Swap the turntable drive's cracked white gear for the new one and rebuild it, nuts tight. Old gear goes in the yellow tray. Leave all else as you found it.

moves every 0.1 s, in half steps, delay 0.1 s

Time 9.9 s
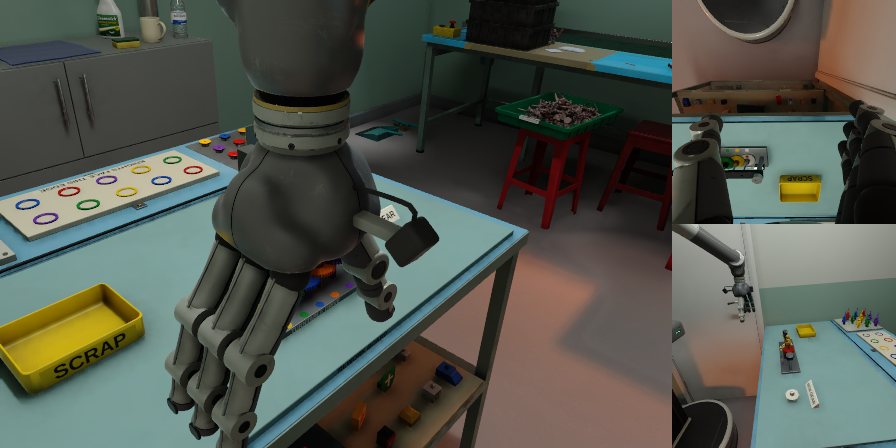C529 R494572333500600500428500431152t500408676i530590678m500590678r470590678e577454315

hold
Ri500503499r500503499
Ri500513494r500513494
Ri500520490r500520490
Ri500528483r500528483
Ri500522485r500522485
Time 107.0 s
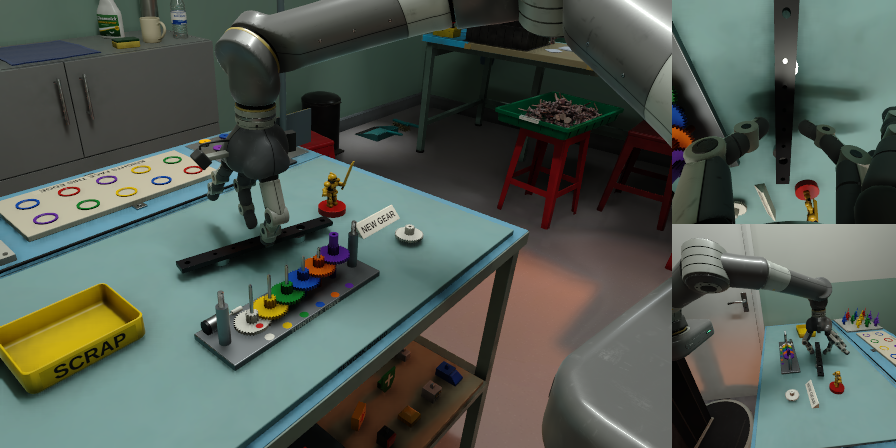C529 R470607443498600503445496584037t500469675i530622659m500529678r470621660e564511419

Rt500491504m500509503
Rt500471507i500503497m500529506
Rt500453504m500548503
Rt500449497m500550497r500505496
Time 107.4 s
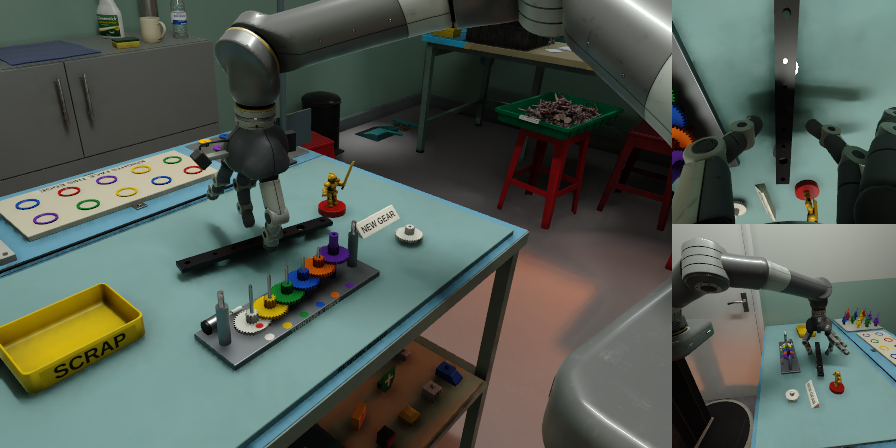C529 R470607443498600503445496584071t500453681i530621660m500547683r470621661e564511419

Rm500534494
Rt500479494
Ri500504496r500501499
hold
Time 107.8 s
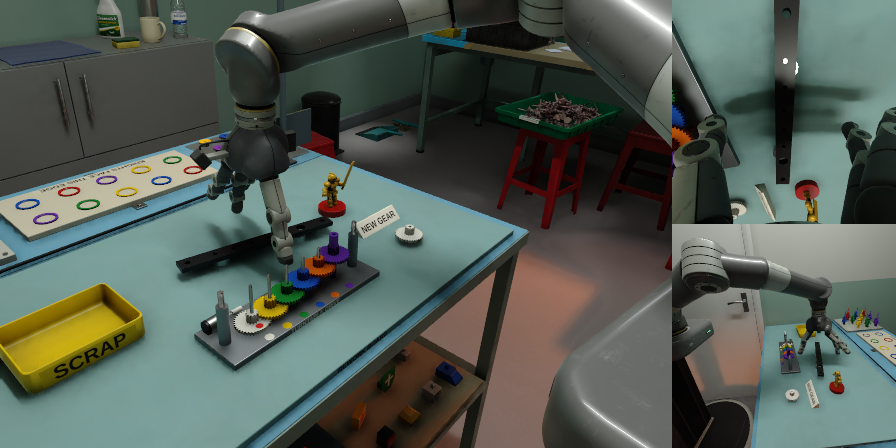C529 R470607443498600503445496584152t500410677i530622660m500589679r470625657e564511419

Rt500502499i500503497m500497500
R500496500t500511499m500489500
R500490500m500489499
R500488500t500510499m500490499
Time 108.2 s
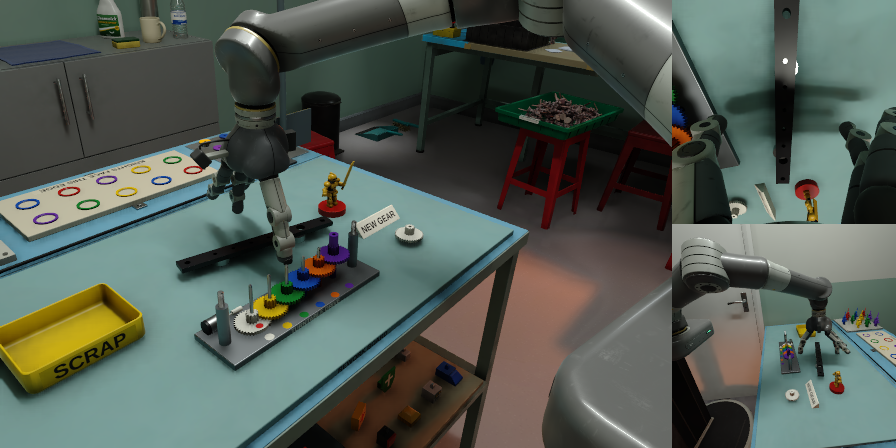C529 R470606443498600503445496584143t500416677i530621660m500582679r470625657e564511419

R503488499t500508499m500490499
R508480495500498500500t500507500m500488500
R512468491t500507500m500488500e518484497
R516460489500496500500t500507500m500487500
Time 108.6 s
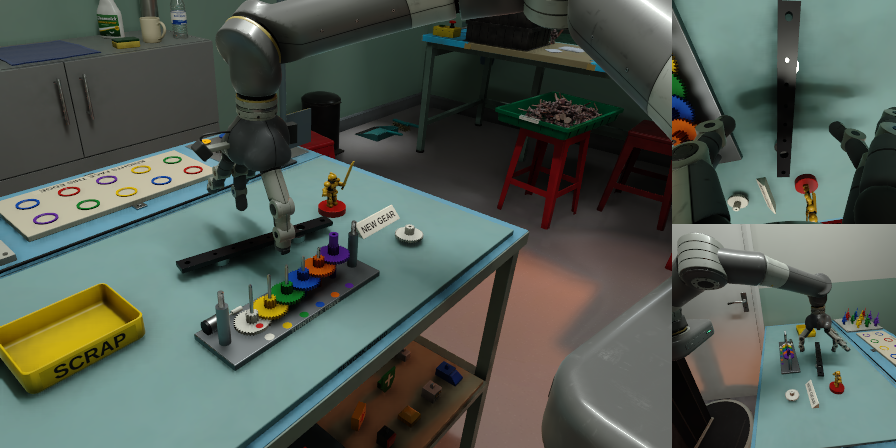C529 R471602442498600503445496583120t500425676i530621660m500568678r470625657e565508418

R519460488500496500500t500507500m500487500
R525462483500494500500t500507499m500487500
R534466476502492501500t500508500m500487500
R541470472502490501500t500509500m500488494
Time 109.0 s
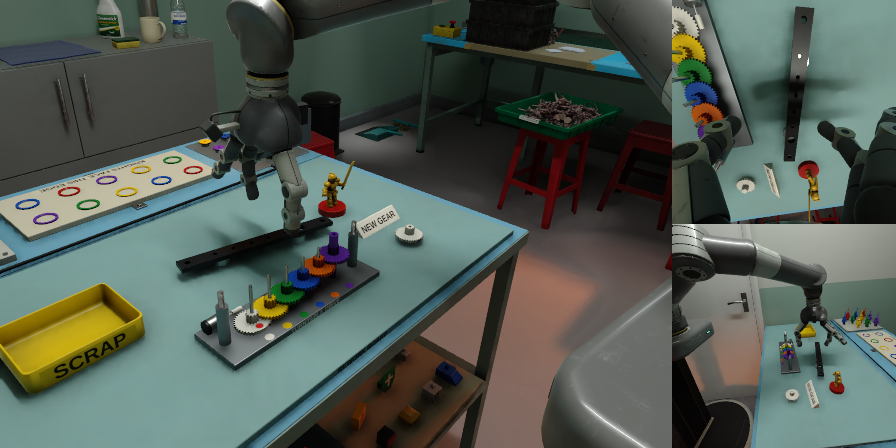C529 R476594439497600504441495581097t500433676i530621660m500553678r470625657e571502417

R545472469502490501500t500510500m500488489e549474493
R545478469500488500500t500510500m500487484
R545486469500488500500t500510500m500489488
R545494469500490500500t500510499m500490493
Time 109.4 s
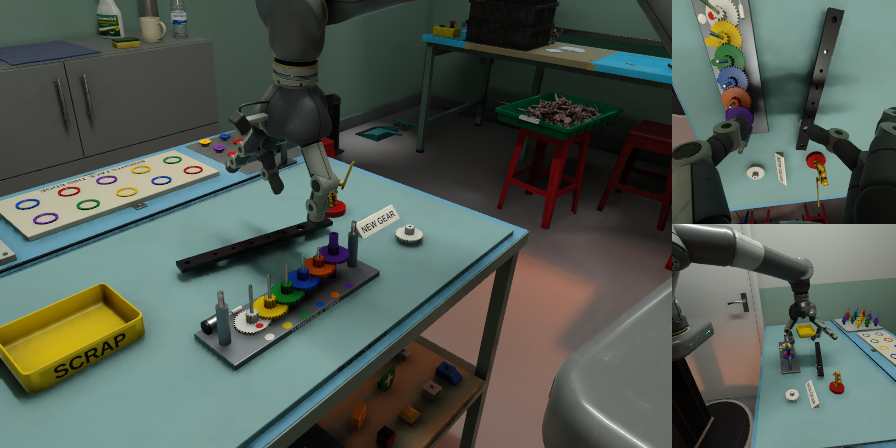C529 R486588432496600505435493575069t500443676i530621660m500536664r470625657e582496415

R545500469500490500500t500511493m500490498
R543506473500490500500t500512488m500494499e545494495
R537510474500492500500t500512484m500495500
R529516480500494500500t500512488m500495500
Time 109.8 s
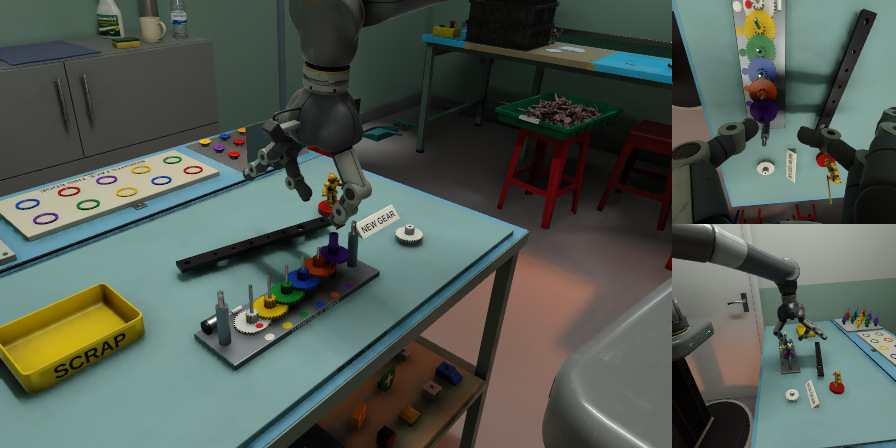C529 R495589426494600506429492570045t500458668i530621660m500526660r470625657e592492412

R520520487500494500500t500509493
R515522488500496500500t500507497
R512522491499496502500t500506500
R509516494t500505501
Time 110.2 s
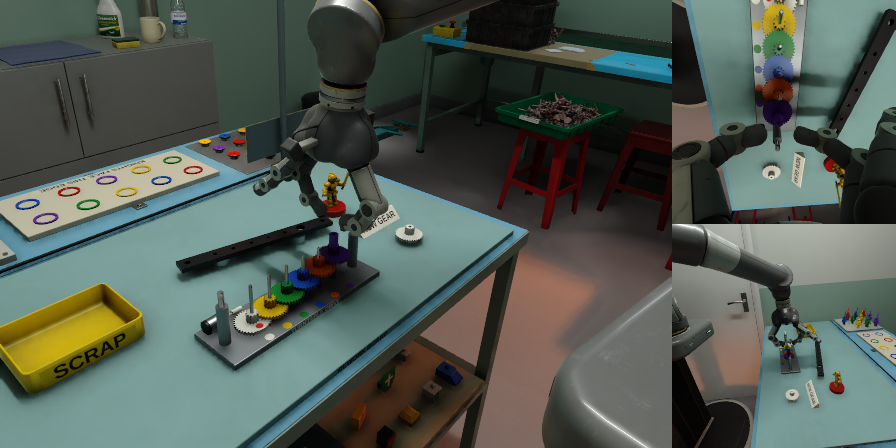C529 R499593423494600506426491567029t500469657i530621660m500521660r470625657e597492412

R504510498500500500500t500502500m500499499
R500506500t500505498i500502498m500493497r500497502
R500506500t500503500i500504497m500499500r500500499
Rt500503499i500503497m500496499r500499500
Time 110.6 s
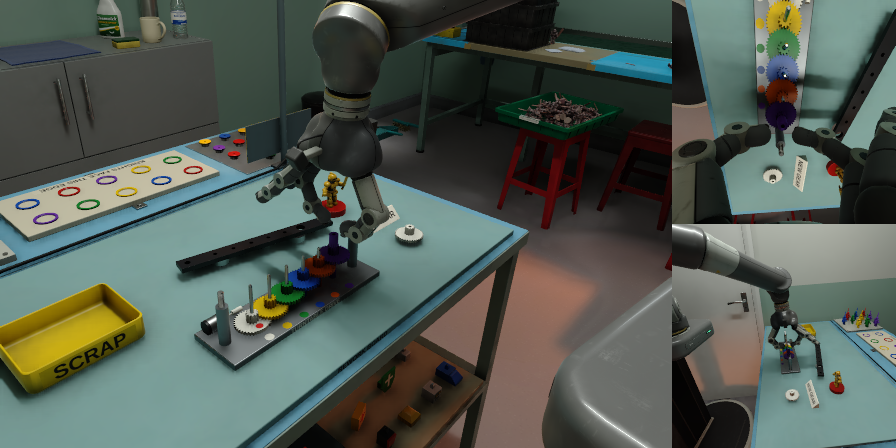C529 R500595422493600506426491567021t500474657i530621661m500518659r470623659e598493413

R500502500t500508498i500499500m500491496r500496504
Rt500502500i500502498m500503501r500501500
Rr500502499
R500502500
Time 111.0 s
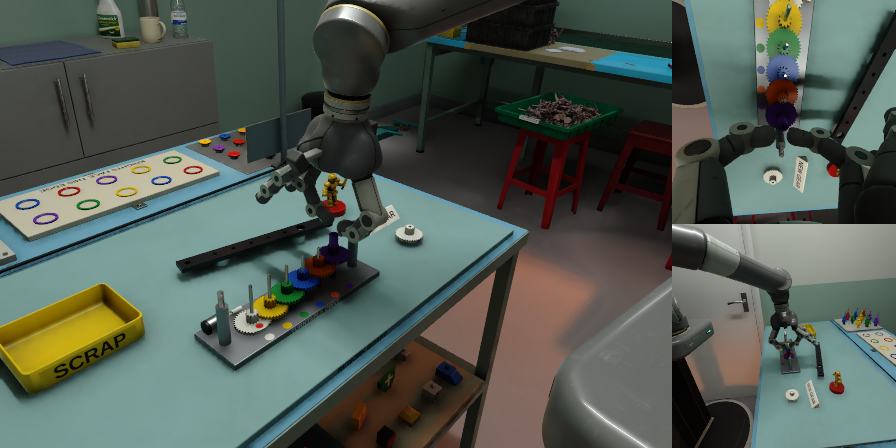C529 R500596422493600506426491567014t500478657i530622659m500515658r470623659e598494413

R499510502500502500500t500499501
R499522502
R499536502500502500500e494524513
R500544500500502500500e493528515
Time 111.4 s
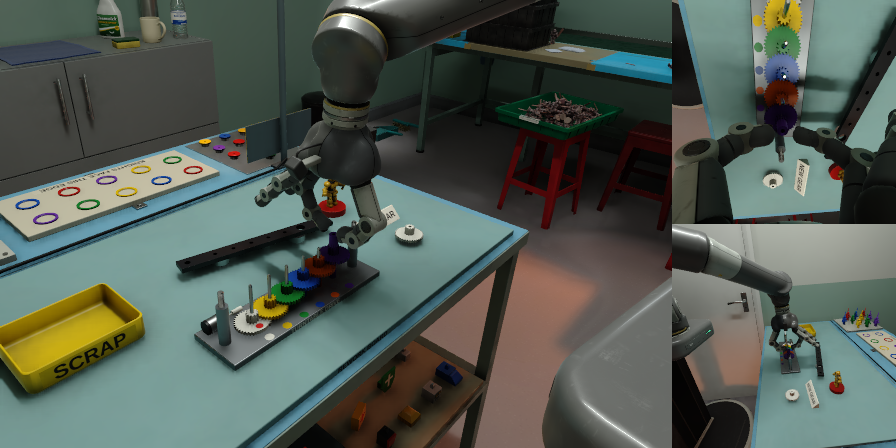C529 R500599422494600506427491568020t500477658i530624657m500521660r470625657e597495414

R500534500e494518510
R498516499t500505500m500496500e497508505
R501506498500498500500t500506500m500495500
R500502500500496500500m500495500
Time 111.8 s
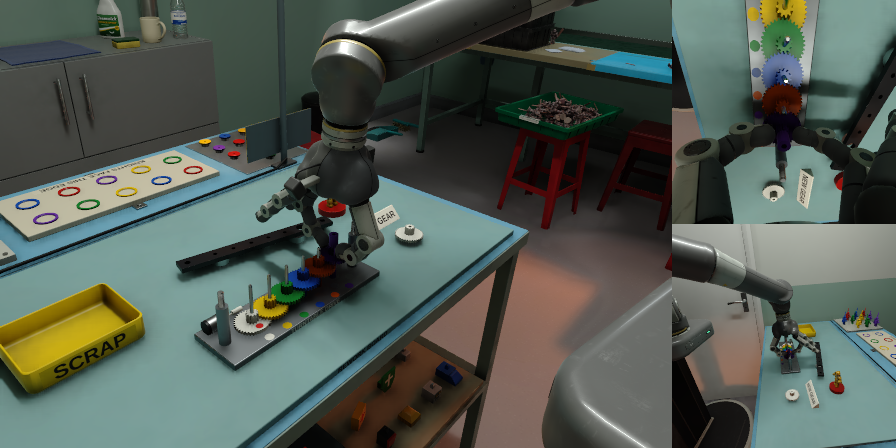C529 R500605422494600506427491568017t500479658i530624657m500519660r470625657e596499416

Rt500499500m500499500
Rt500503498i500498502m500494497r500498501
Rt500508495i500493506m500486492r500495504
Rt500513492m500479487r500493506
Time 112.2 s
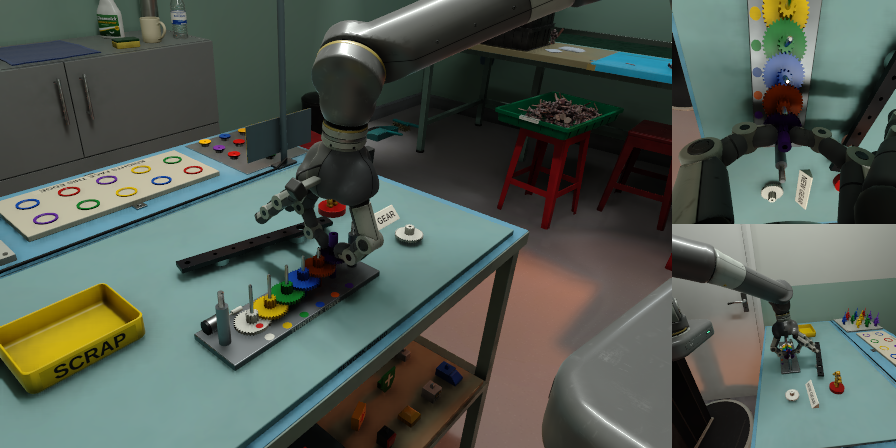C529 R500605422494600506426492567010t500481657i530624658m500515659r470623659e596499416

R500498500i500492506m500481488r500492506
R500494500t500511495i500492506m500485492r500492506
R500486500t500507497i500492506m500490496r500492506
R500464500t500505499i500492505m500494498r500492505
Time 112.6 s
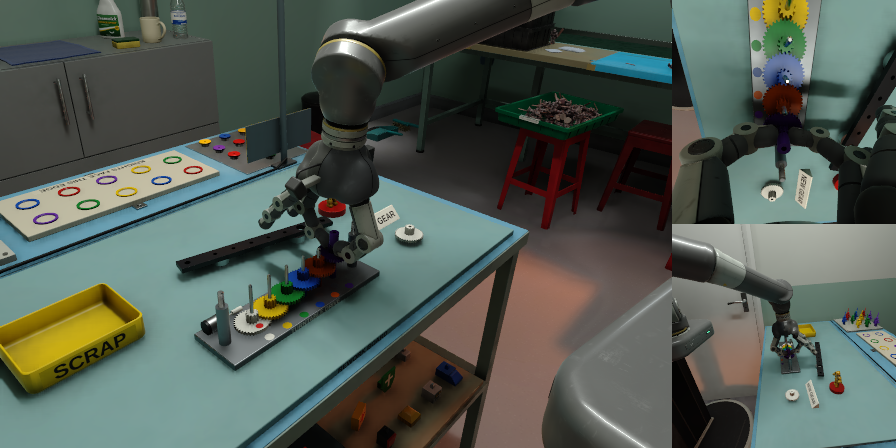C529 R500605422494600506426492567008t500482657i530614666m500513658r470614666e596499416

R502442501i500492505r500492505
R502428501500498500500t500504498i500492505m500495497r500492505e515468479
R504426500500494500500i500492505r500492505e518470478
R518446502500476500500i500493504m500494497r500492504e529478483
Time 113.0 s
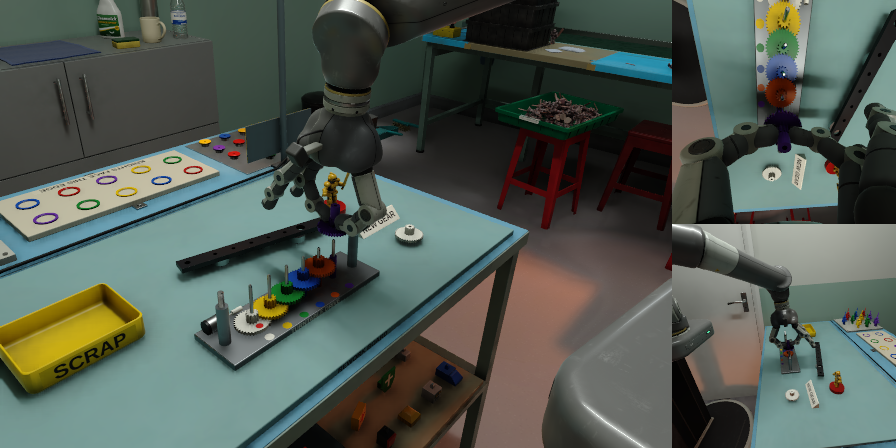C529 R500592422493600506425491566009t500482658i530604672m500515660r470605672e598493412

R537472504500456500500t500505498m500493497r500495502e543492487
R552490507498438499500t500506497m500491495r500497501e557502488
R561498508498426499500t500507496i500498501m500489494r500496501e561508489
R564500507500420500500m500488494e562510487
